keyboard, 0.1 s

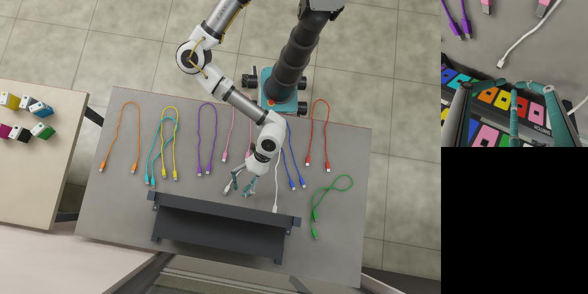R 85 1148 58, -26 81 -53, 91 2 -41, 20, tips 0 -29 200, 8 5 200, -11 5 201. Base. Camera 1218, 0 98 20, 100 0 0

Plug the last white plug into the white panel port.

> a7 f7 w3 e1 x1
